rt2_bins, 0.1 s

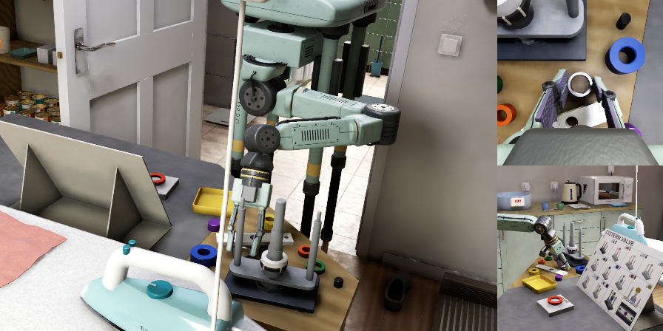R 679 214 27, 45 14 -88, 30 -95 0, 44. Camera 1670 732 760, -80 -42 -43, -50 86 8

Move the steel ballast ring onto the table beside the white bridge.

0 128 128 128 128 128 128 139
